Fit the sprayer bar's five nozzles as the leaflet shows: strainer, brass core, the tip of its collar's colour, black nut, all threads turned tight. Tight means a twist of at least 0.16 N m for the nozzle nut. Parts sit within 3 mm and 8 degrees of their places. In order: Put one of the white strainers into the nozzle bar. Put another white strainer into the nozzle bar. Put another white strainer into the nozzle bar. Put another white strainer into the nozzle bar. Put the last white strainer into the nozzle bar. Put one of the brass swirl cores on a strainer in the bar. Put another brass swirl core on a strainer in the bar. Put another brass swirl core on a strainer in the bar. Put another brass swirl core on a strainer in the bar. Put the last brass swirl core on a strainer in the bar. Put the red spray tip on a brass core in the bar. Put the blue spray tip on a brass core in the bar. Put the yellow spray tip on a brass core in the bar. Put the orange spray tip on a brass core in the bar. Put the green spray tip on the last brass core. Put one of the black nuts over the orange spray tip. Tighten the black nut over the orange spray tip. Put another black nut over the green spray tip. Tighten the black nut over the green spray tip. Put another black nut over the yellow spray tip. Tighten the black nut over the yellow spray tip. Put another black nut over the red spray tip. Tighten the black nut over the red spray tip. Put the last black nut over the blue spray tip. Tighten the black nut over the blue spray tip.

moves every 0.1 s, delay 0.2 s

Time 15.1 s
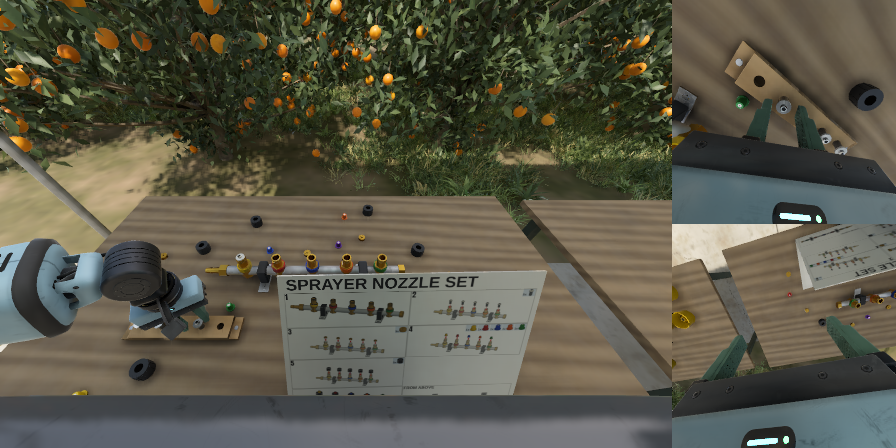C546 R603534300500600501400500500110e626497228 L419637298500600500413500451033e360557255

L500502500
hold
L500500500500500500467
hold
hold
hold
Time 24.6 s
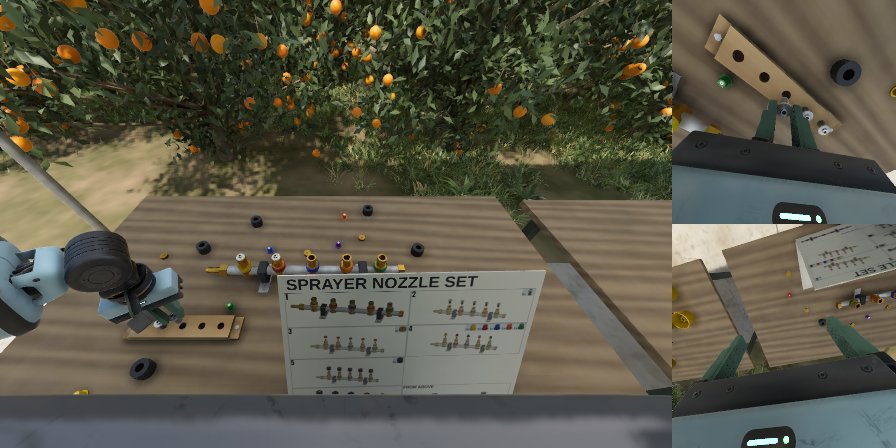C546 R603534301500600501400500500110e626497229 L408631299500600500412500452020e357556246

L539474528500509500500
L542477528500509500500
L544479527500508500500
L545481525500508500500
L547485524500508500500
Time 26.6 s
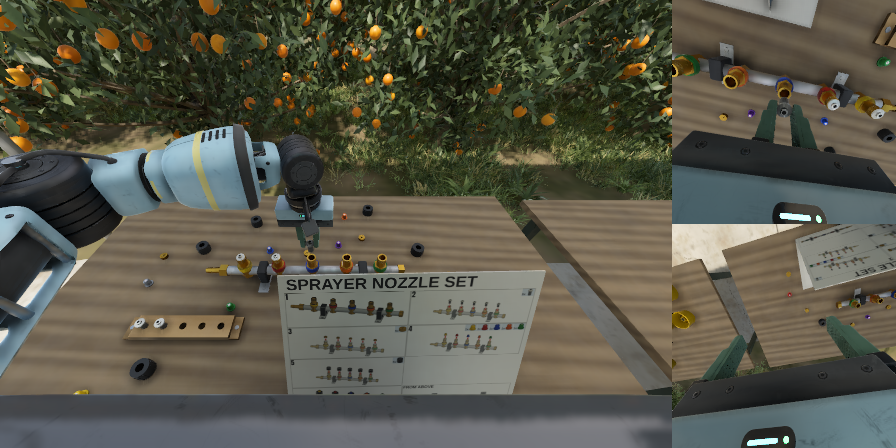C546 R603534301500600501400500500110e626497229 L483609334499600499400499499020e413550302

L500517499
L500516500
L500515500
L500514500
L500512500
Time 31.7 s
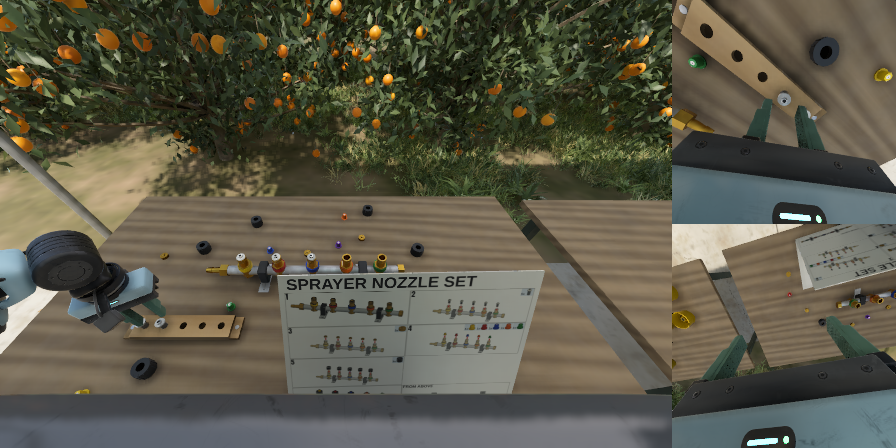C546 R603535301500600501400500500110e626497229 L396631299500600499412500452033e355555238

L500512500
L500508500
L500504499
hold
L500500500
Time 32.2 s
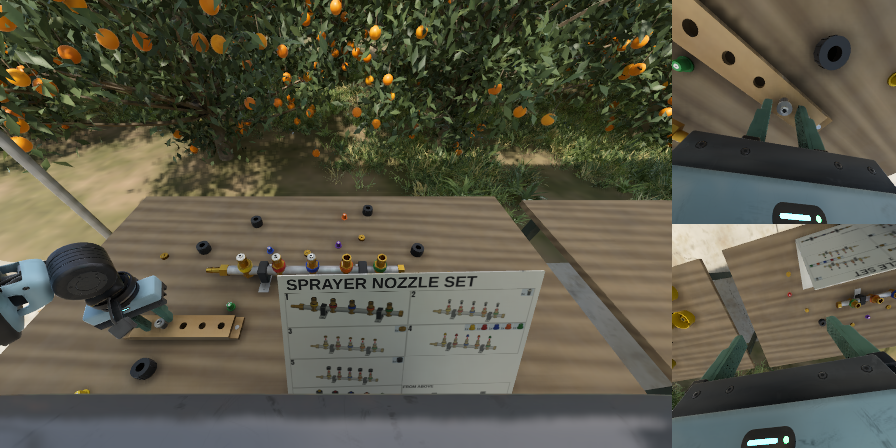C546 R603535301500600501400500500110e626497229 L396638299500600499412500452033e355556240

L500500501500500500467
hold
L500500500
hold
hold
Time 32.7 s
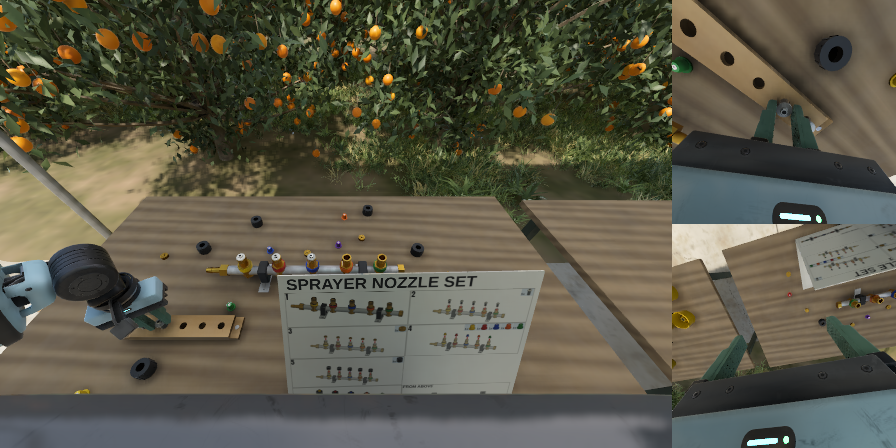C546 R603535301500600501400500500110e626497229 L396639299500600499412500452020e355556240

hold
L500490500
L501480501
L505472503500501500500
L513468506500503500500
L526470513500505500500
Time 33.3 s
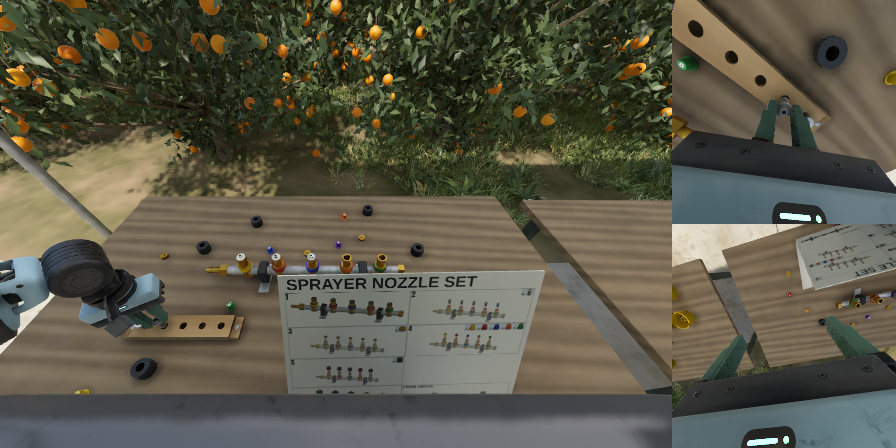C546 R603535301500600501400500500110e626497229 L397635299500600499412500452020e355556239

L537475519500506500500e510496536
L544480522500506500500e515494545
L545482522500506501500
L546483520500506500500
L547484519500506500500
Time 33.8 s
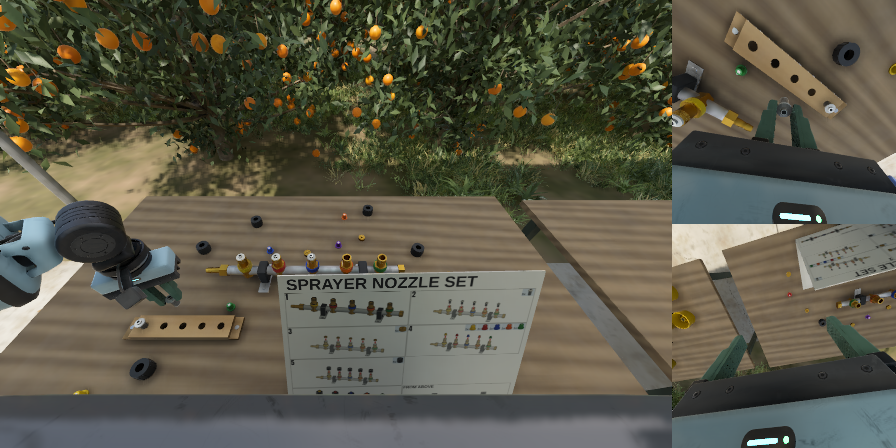C546 R603535301500600501400500500110e626497229 L412620306500600499409500460020e359553252

L548484519500506500500
L548483519501506499500
L547483518501506499500e532492537
L548483517500506500500e536490536
L548484515500506500500e539491534
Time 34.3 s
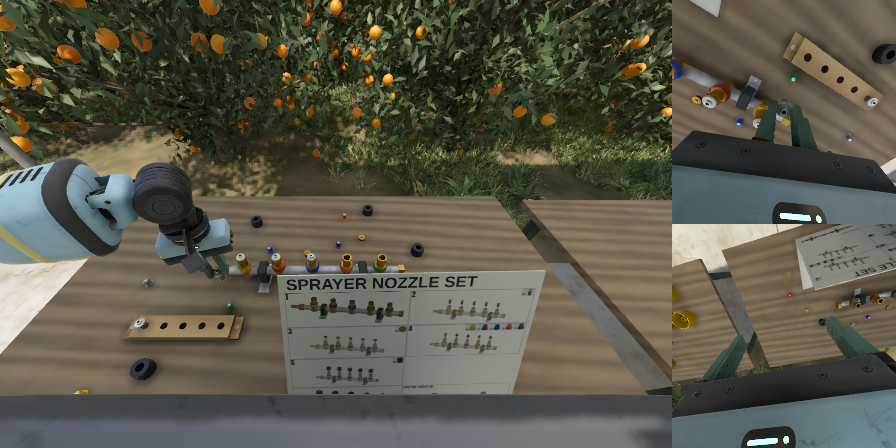C546 R603534301500600501400500500110e626497229 L437611317500600499405499470020e373551276

L549485515500506500500e539492530
L549491514500506500500e542496528
L551494514501506499500e545497526
L552500513501506499500e546500523
L552503513500506500500e548502520
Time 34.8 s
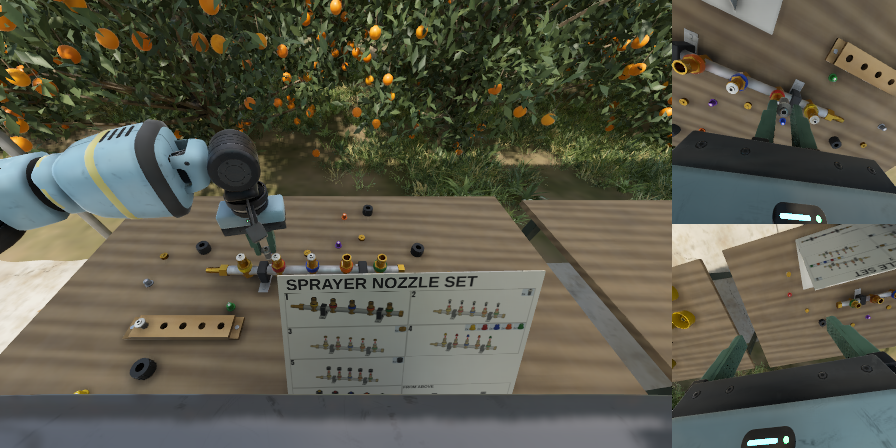C546 R603535301500600501400500500110e626497229 L463603326499600499402499481020e394547293

L552502512500506500500e550502516
L551504510501506500500e550502513
L548506509501505500500e546503509
L542509507500505500500e542506506
L530511505500504499500e531507503
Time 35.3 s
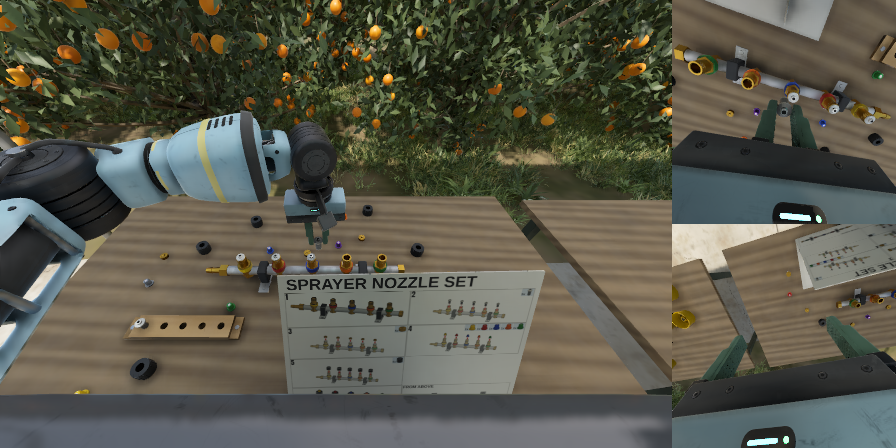C546 R603534301500600501400500500110e626497229 L491604332499600500400499492020e420547304

L518515503501503499500
L507511501
hold
L499500500500500500500
hold
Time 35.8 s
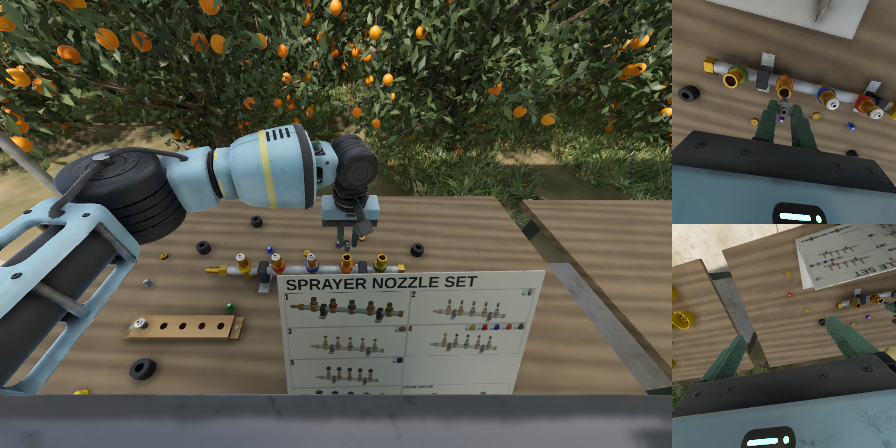C546 R603534301500600501400500500110e626497229 L505609335499600500400499498020e434551305

L500501500
L500507500
L500513499
L500516499
L500516499
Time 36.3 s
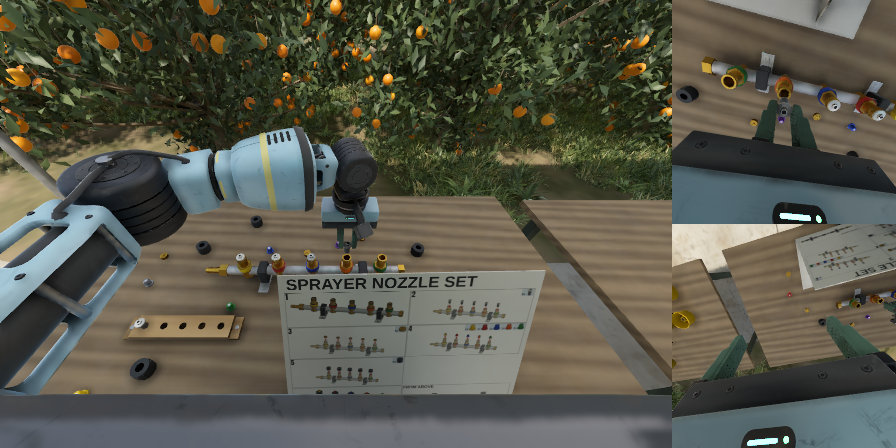C546 R603534301500600501400500500110e626497229 L505611335499600500400499498020e434551305

L500515500
L500514500
L500512500
L500510499
L500507500
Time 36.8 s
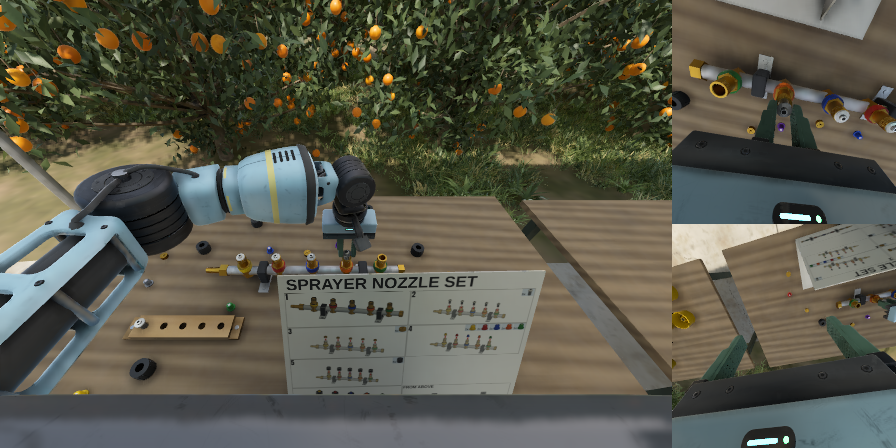C546 R603534301500600501400500500110e626497229 L505619335499600500400499498020e434556305

L500505500
hold
hold
L500501500500500500513
hold
hold
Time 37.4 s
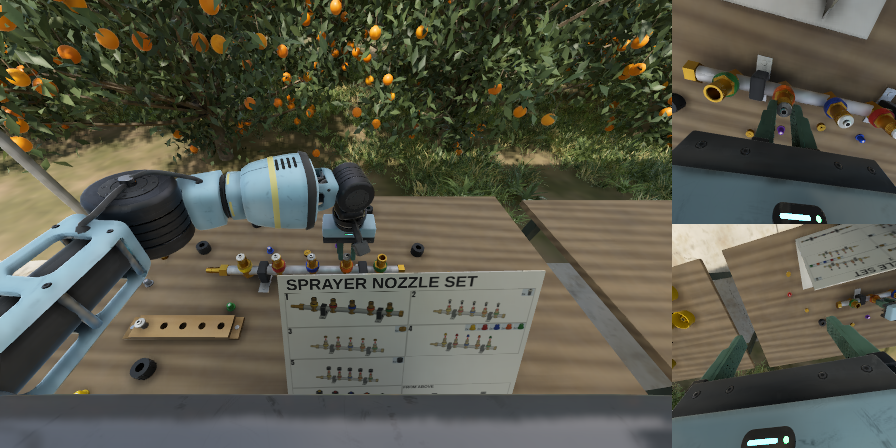C546 R603534301500600501400500500110e626497229 L505622335499600500400499498020e435558305

L501501500
L501498500
L500490500
L498481500
L487477500e487484500
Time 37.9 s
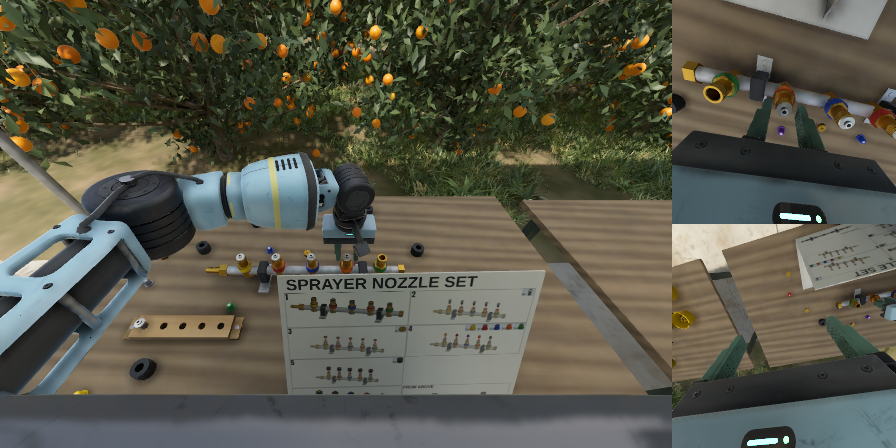C546 R603534301500600501400500500110e626497229 L505622335499600500400499498033e435558305

L474479500e475485499
L459487500e461491497
L449498499499500500500e452498493
L444502498e449499489
L444502496e450499485
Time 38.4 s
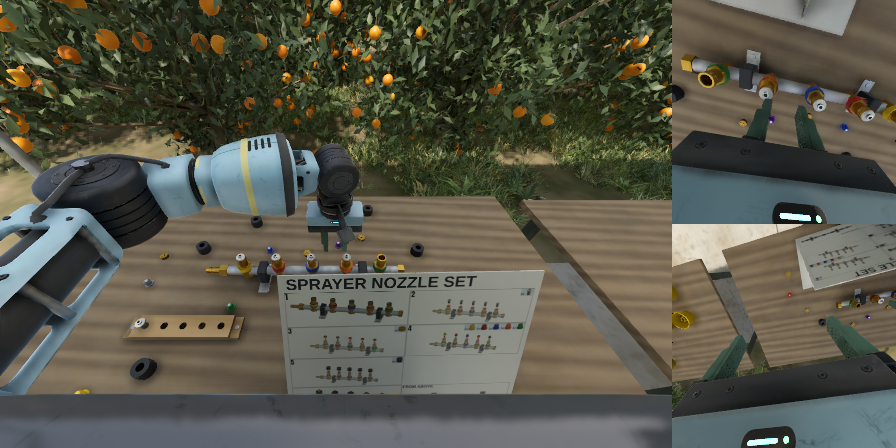C546 R603535301500600501400500500110e626497229 L495613334499600501400499498033e424552305

L444504493e451500482
L445503492e453500478
L445503490e454500475
L445503489e456500472
L445504487e457501469
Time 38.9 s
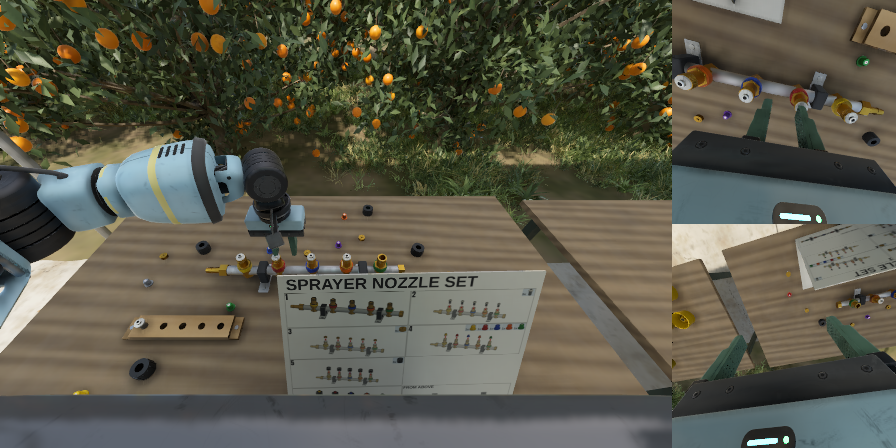C546 R603534301500600501400500500110e626497229 L465614331500600500400500498033e397552296

L446502486e460499466
L447504484
L447505482
L448506480499501500500
L449507480
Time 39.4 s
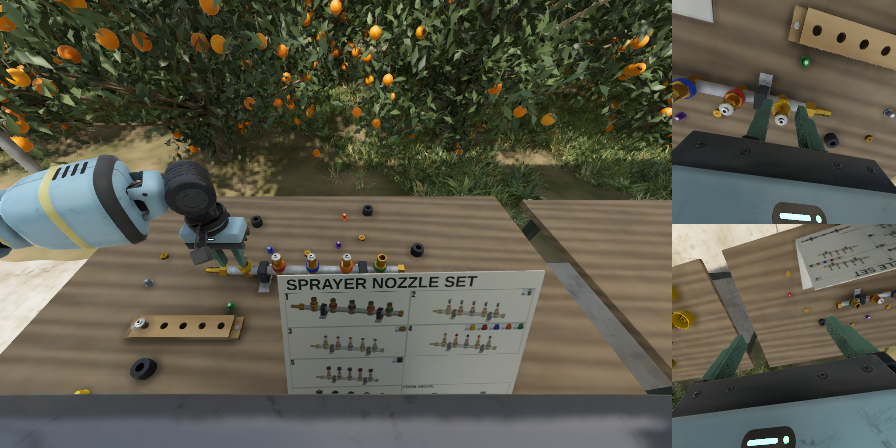C546 R603535301500600501400500500110e626497229 L438616325500600500400500498033e375552278

L449509478
L450509476
L451509475
L452509474
L456511475
